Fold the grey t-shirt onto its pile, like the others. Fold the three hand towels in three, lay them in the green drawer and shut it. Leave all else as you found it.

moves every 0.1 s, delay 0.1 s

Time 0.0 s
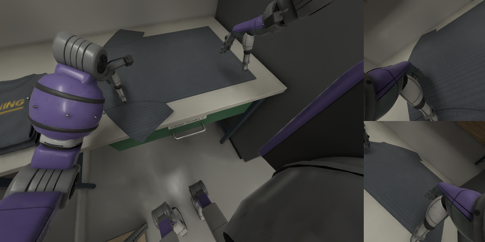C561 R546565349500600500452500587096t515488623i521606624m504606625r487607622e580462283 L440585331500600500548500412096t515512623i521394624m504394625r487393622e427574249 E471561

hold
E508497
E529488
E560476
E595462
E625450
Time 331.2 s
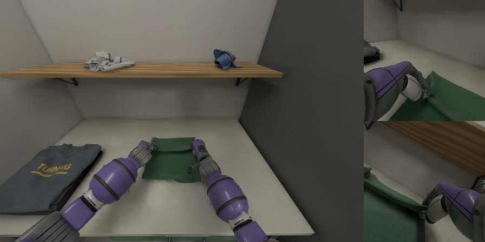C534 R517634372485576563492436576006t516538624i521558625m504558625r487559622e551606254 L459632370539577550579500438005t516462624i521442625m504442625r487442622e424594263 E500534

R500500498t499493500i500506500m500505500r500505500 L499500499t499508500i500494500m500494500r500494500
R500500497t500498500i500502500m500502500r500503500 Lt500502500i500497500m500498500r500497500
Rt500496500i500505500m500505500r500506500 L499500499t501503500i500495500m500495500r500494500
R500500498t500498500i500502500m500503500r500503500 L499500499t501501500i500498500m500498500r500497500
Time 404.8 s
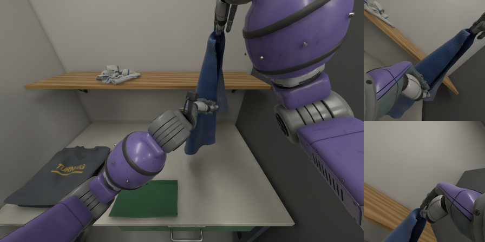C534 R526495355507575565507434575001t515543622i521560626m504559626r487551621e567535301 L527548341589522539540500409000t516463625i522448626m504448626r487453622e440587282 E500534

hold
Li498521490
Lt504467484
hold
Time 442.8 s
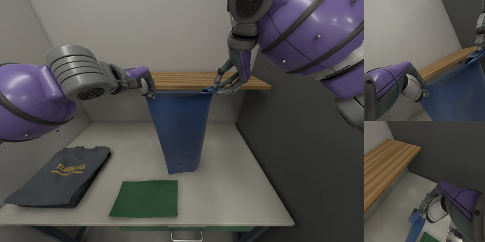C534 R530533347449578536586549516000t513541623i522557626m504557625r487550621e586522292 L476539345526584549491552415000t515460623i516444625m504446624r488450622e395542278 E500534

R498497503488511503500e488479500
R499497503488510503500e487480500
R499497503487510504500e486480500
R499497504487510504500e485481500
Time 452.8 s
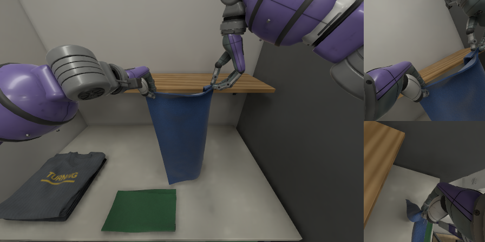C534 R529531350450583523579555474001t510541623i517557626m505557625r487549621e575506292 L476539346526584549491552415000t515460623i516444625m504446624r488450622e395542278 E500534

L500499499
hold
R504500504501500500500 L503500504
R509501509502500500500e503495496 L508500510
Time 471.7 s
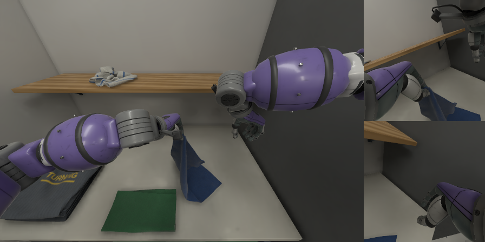C534 R555573333500600510598498520028t515526625i521568625m504568625r487569621e592508284 L500575332533591523485529406000t515459624i516444625m504447624r488451622e407558285 E500534

R506491503t500493500i500507500m500507500r500507500
R504494504500499500500t500498500i500501500m500501500r500501500
R503497505500494499500t500494500i500506500m500506500r500506500
R502499507499489498500t500498500i500501500m500501500r500501500
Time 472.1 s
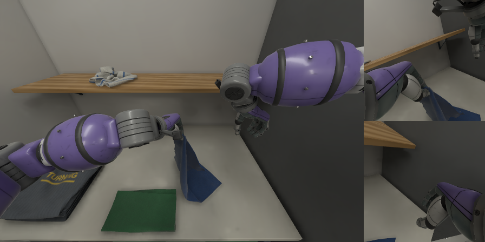C534 R558570334500600510598498520038t515521625i521574625m504574625r487574621e593507283 L500575332533591523485529406000t515459624i516444625m504447624r488451622e407558285 E500534

R501501510498487498500t500495500i500505500m500505500r500505500
R501502513498487498500t500498500i500501500m500501500r500502500
R501502516499487498500t500496500i500503500m500504500r500504500
R500503517499486498500m500502500
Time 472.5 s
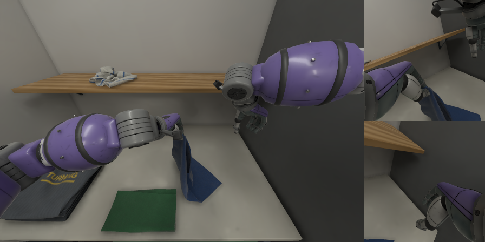C534 R558570337501600507593496536046t515517625i521577625m504577626r487578621e594508282 L500575332533591523485529406000t515459624i516444625m504447624r488451622e407558285 E500534

R500503518498487499500t500497500i500503500m501503500r501503500e500500500
R501503518498487499500e498499501
R501502519499487498500t500498500i500502500m500502500r500502500
R500503518499486498500t500498500i500503500m500502500r500502500
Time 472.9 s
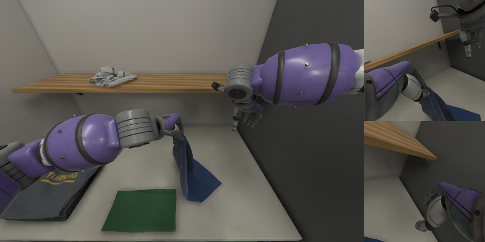C534 R559571345502600505585496553051t515514625i521580625m504580626r488581621e594508282 L500575332533591523485529406000t515459624i516444625m504447624r488451622e407558285 E500534

R500503517499486499500i500502500
R500504515499487499500
R500504514500486499500
R499505513500485500500
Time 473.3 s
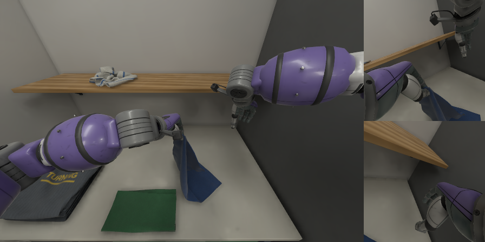C534 R559572352504600503573495568055t515512625i521582625m504582626r488583621e594510283 L500575332533591523485529406000t515459624i516444625m504447624r488451622e407558285 E500534

R499505512500484500500
R498506512500484500500
R498507511501484500500
R498508511501484501500e505504497
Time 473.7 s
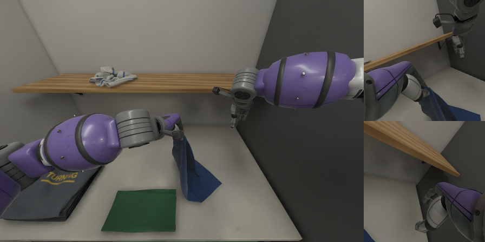C534 R558574357504600504556495583055t515512625i521582625m504582626r488583621e596512282 L500575332533591523485529406000t515459624i516444625m504447624r488451622e407558285 E500534

R497508511500484501500
R496508511500485500500
R496510511500485500500 L500501500
R496510511501484500500
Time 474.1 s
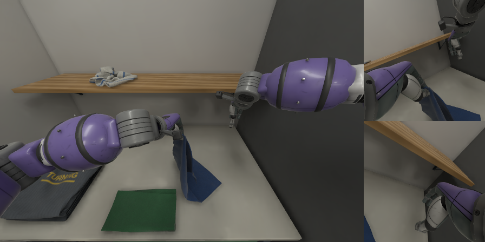C534 R557578362502600504536495593055t515512625i521582625m504582626r488583621e598514282 L500575332533591523485529406000t515459624i516444625m504447624r488451622e407558285 E500534

R496510510501484500500
R495511509500484500500
R495511509500485501500
R494511509500485501500
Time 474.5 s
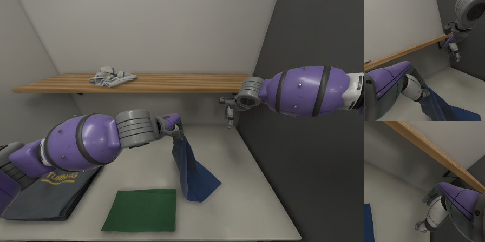C534 R555582366502600505514495599055t515512625i521582625m504582626r488583621e598518282 L500575332533591523485529406000t515459624i516444625m504447624r488451622e407558285 E500534

R494513509500484500500
R494511508501486500500e498505504
R497507505501492500500
hold
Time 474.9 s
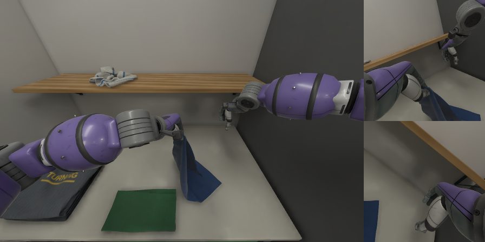C534 R552587369500600505492495600055t515512625i521582625m504582626r488583621e598521284 L500575332533591523485529406000t515459624i516444625m504447624r488451622e407558285 E500534

hold
hold
hold
hold
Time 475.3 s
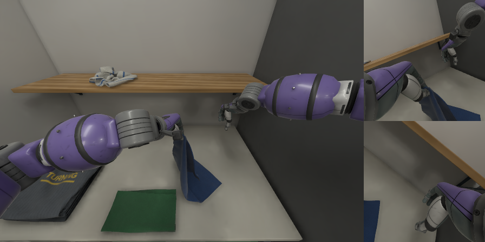C534 R552587369500600506490494599055t515512625i521582625m504582626r488583621e598521284 L500575332533591523485529406000t515459624i516444625m504447624r488451622e407558285 E500534

hold
R500501499
hold
hold
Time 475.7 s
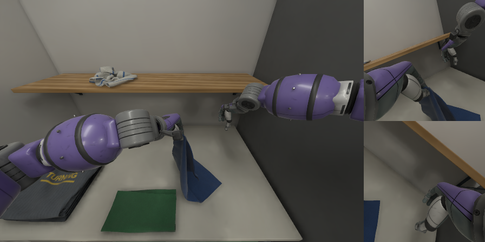C534 R552587369500600506490494599055t515512625i521582625m504582626r488583621e598521284 L500575332533591523485529406000t515459624i516444625m504447624r488451622e407558285 E500534

hold
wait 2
Re502509499
Re506520498
Re507528498
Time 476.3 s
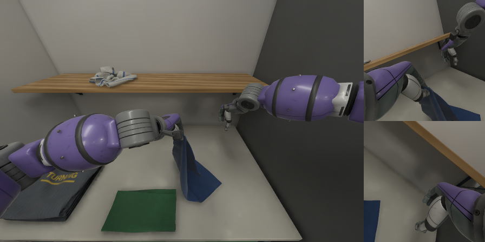C534 R552587370500600506490494599055t515512625i521582625m504582626r488583621e598522284 L500575332533591523485529406000t515459624i516444625m504447624r488451622e407558285 E500534

Re506530499
Re504529498
Re502529499
Re500530499
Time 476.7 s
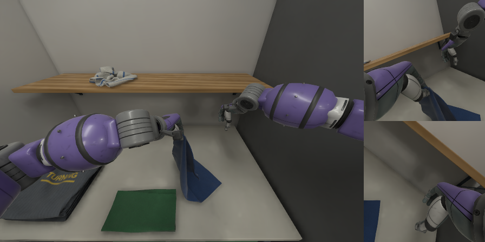C534 R552588370500600505490495599055t515512625i521582625m504582626r488583621e601534283 L500575332533591523485529406000t515459624i516444625m504447624r488451622e407558285 E500534

Re498530499
Re496529499
R500500500e494530499
Re492531500
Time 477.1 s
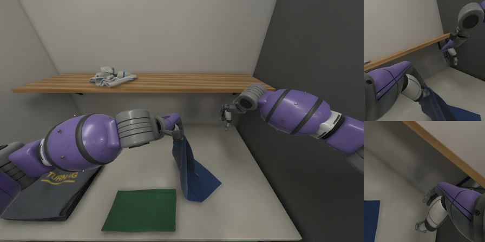C534 R552588370500600506490495599055t515512625i521582625m504582626r488583621e600546282 L500575332533591523485529406000t515459624i516444625m504447624r488451622e407558285 E500534

Re490530500
Re487530500
Re484530500
Re482529501
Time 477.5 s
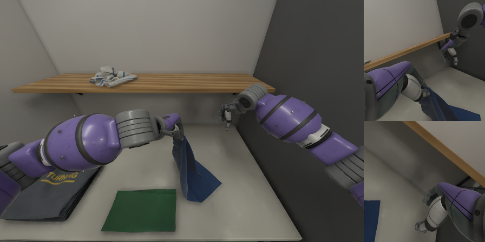C534 R552587370500600505490495599055t515512625i521582625m504582626r488583621e596558282 L500575332533591523485529406000t515459624i516444625m504447624r488451622e407558285 E500534

Re479529501
Re476529502
R500499500500500500500e473526502
Re470525502
